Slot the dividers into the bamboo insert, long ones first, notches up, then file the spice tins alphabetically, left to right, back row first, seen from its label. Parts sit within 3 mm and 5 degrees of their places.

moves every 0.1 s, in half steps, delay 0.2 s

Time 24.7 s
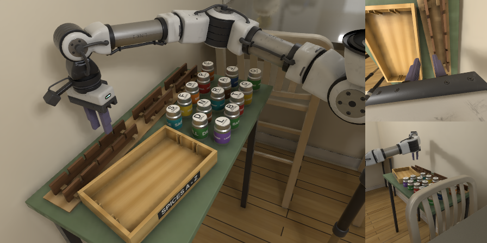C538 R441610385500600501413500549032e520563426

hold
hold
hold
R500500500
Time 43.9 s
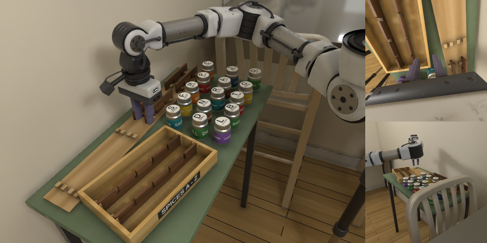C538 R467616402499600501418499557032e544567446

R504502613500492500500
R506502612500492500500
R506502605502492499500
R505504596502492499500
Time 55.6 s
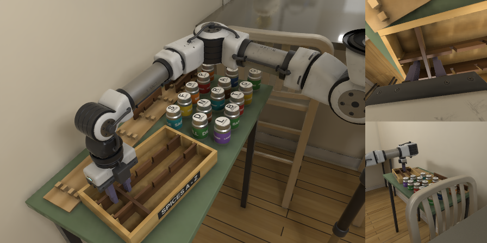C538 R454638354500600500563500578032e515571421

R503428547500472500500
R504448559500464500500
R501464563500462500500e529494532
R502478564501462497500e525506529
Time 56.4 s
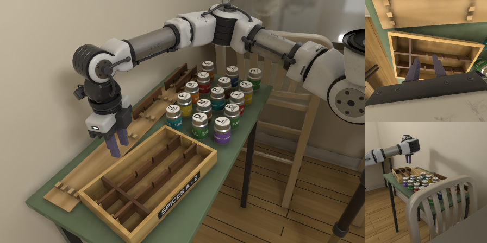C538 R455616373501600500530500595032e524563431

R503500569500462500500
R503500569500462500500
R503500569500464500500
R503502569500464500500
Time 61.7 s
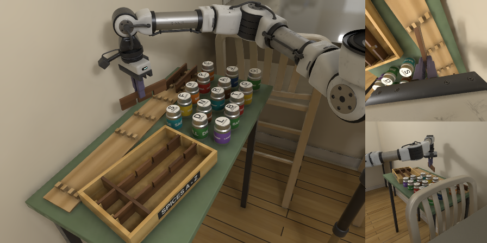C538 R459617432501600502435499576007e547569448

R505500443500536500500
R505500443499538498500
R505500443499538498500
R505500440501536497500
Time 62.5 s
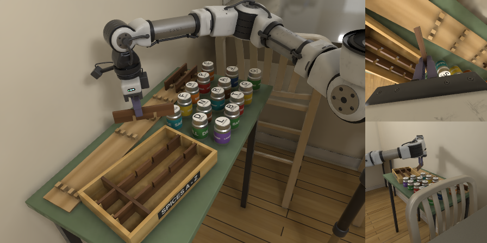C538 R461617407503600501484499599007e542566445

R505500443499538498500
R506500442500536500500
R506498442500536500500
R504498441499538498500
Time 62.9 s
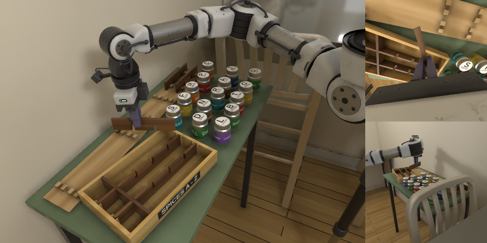C538 R462617395504600500512500599007e539565443

R504500441499538498500
R504500441499536498500
R506500442500536500500e478500483
R505504440500536500500
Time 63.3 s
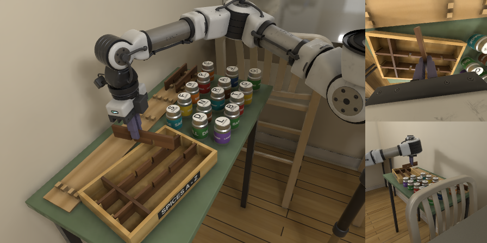C538 R464617383504600499538500593007e534563439

R504516439500534500500
R505526436497526499500
R503538451497516499500
R503544470
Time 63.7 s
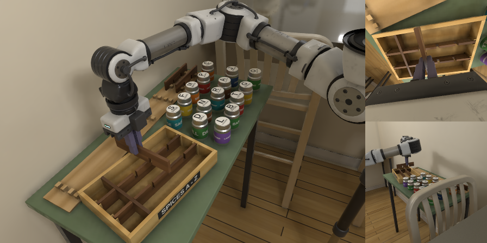C538 R465619370504600498560499580007e529563435

R502536487
R500524496
hold
R500504500
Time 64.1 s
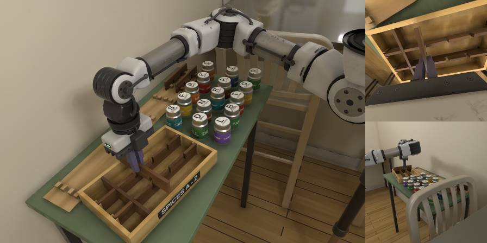C538 R465627365504600496563500578007e526566433

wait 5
R499500503
R496502505503500501500
R493504507
R493506504
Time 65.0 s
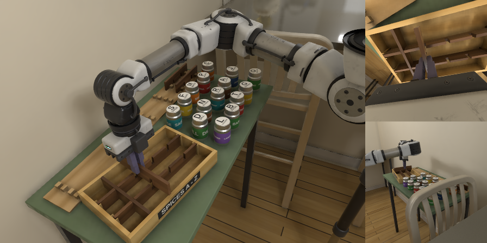C538 R465628365504600496563500578007e526567433

R497510502
R498508501
R498506501
R497504502
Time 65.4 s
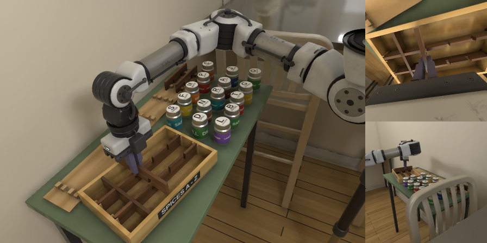C538 R464629366504600498563499578007e525567432

R498504504
R498506504501500502500
R497508502503502505500
R498510501503502505500
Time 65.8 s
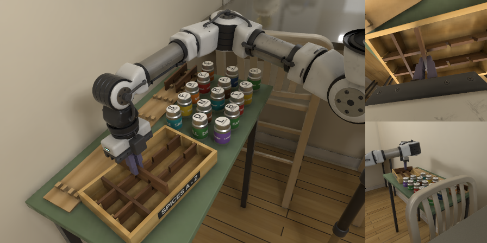C538 R464630366504600497563500578007e525568432

R498512501503500505500
R499514503
R499512503
R498512501
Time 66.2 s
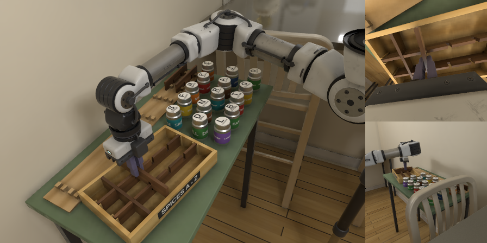C538 R464632366501600499563500577007e525568432

R498514501
R498514501
R498512501
R498512501
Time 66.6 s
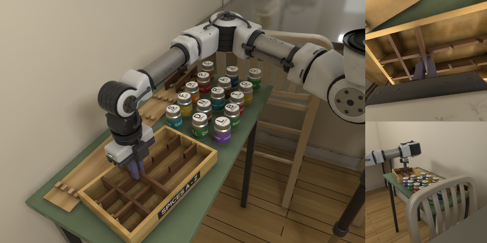C538 R464635366501600500563500577007e525569433

R498514501503500501500
R499514503
R499514503
R499516503
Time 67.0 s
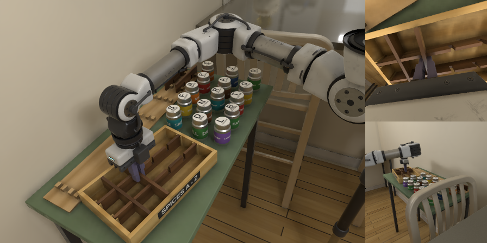C538 R464637366501600500563500577007e525570432

R498516501
R498512501501500502500
hold
hold
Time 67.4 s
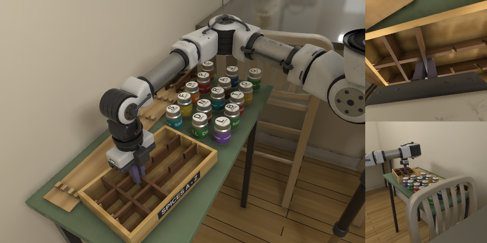C538 R464639366501600500563499577007e525571432

R500500500500500500500
hold
hold
hold
R500500500500500500525
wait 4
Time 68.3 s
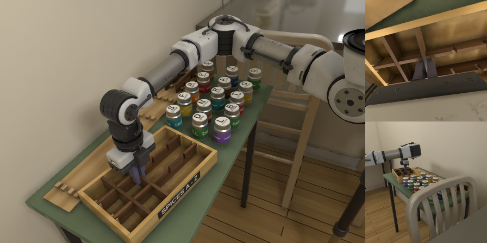C538 R464639366501600500563500577007e525571432

hold
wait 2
R500490500501500502500
R498474501
R501444506
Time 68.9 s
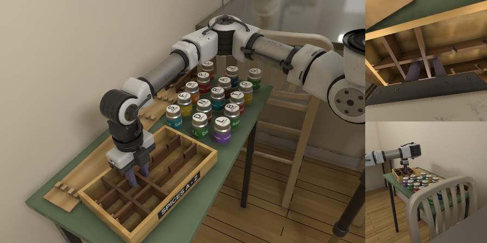C538 R464639366501600500563500577032e525571432

R503420517500496500500
R511414540500486500500
R516424563500474500500
R520446577500468500500
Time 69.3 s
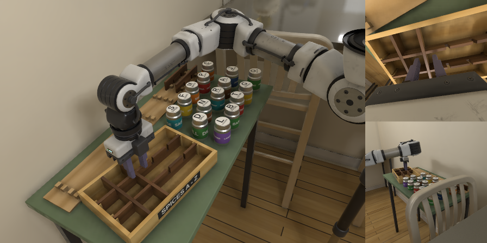C538 R464629367500600500563500578032e526565433

R520466582501464497500
R520482586502462499500
R520490589500462500500
R521496591500462500500
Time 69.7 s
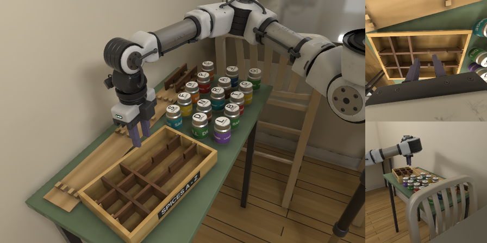C538 R468617382500600500544500590032e537561441

R521500591502462499500e552518531
R521500588502462499500
R521500588499462498500
R522500590500462500500
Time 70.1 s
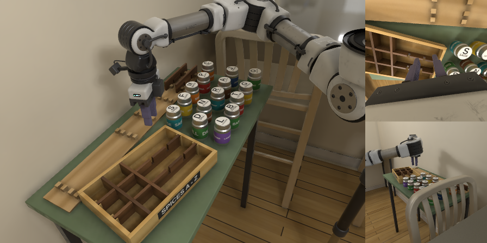C538 R472615401500600501518499598032e549563448

R521502591500460500500
R521500591502460499500
R521500588502462499500
R521500588500462500500
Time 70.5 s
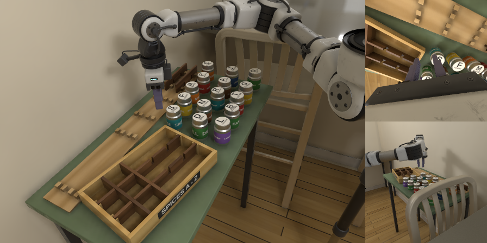C538 R476615419500600500490500599032e560566453

R521500588500462500500
R522500590502462499500
R521500588502462499500
R521500588500462500500
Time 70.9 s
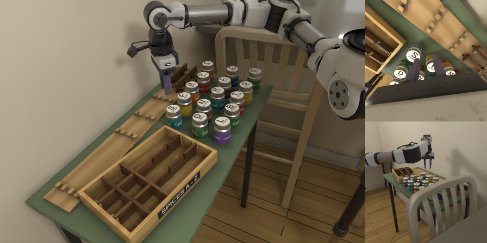C538 R480615438500600500463500593032e569567456

R521500588500462500500
R521500591500462500500
R521500591502460499500
R522500590502460499500
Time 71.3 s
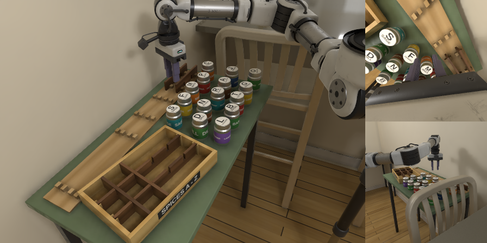C538 R485615457500600501439499579032e575569457

R521500588500462500500
R521502588500468500500
R520504586500474500500
R518508576502484499500
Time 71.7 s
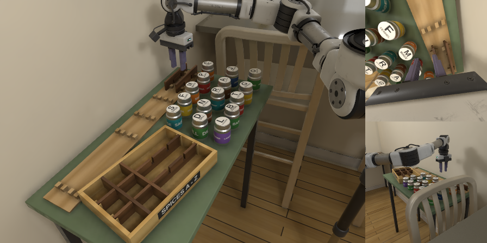C538 R489615476500600501419500559032e577569457

R512512558502492499500
R508516535
R503514517
R501508506
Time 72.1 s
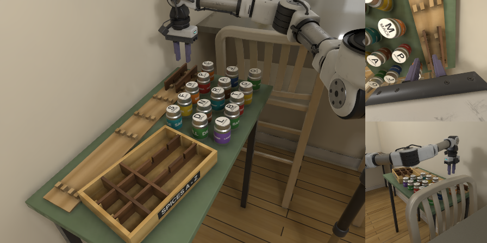C538 R493616491501600501412500548032e576570457

hold
R500502500
hold
hold
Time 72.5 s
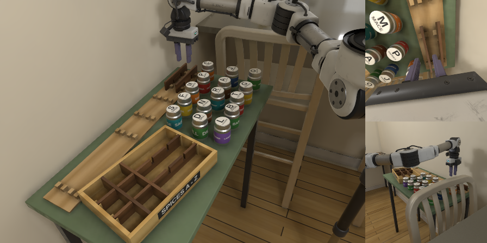C538 R493618494501600502412500548032e576571457

hold
R500510500
R500524500
R498546501
R498562501e498538504
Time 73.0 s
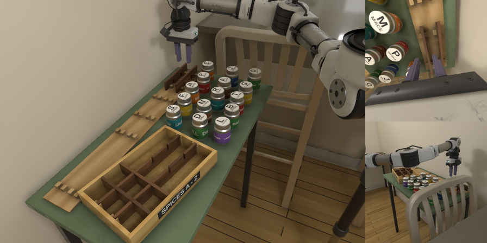C538 R493619494501600502412500548032e576571457

R498568501
R498562501
R498552501
R500542500500500500468
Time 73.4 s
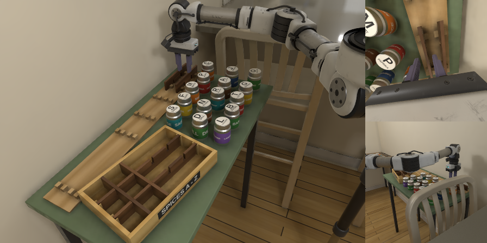C538 R493631494501600501412500548032e576578458

R500526500
R500516500
hold
hold
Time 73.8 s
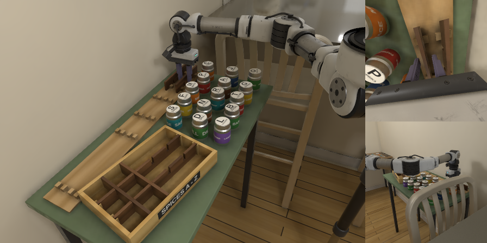C538 R493640494501600501412500548024e576582458

hold
R500488500
R500470500
R500440500
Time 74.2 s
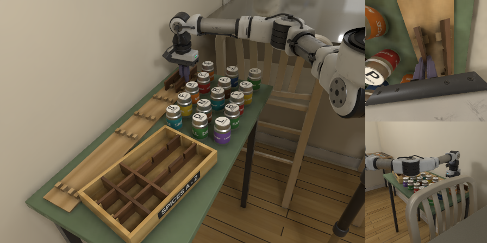C538 R493640494501600501412500548007e576582458

R500418496
R497410476500502500500
R494420452500506500500
R489444429500518500500
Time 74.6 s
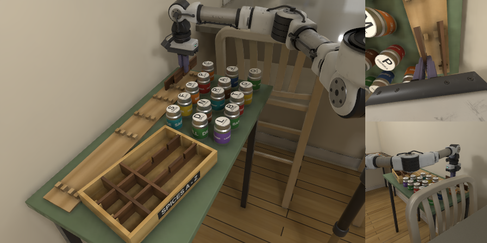C538 R493627493500600502412500548007e576577458

R486470417499528498500
R485488415499536498500
R487496421500538500500
R488500423500538500500
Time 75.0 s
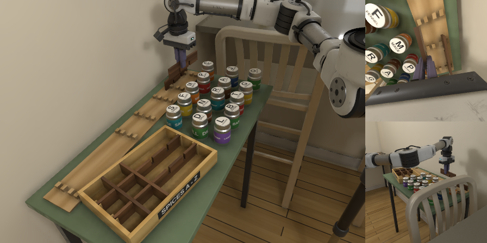C538 R490617478501600502420500560007e578570457

R488500423500538500500
R488500423500538500500
R488500423500538500500
R488500423500538500500e482500497
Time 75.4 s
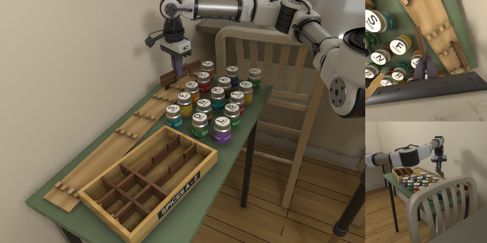C538 R488617462501600502440499580007e578569457

R487500421500538500500e479500497
R487500421499538498500e476498496
R488498423499538498500e474494495
R489500422500538500500
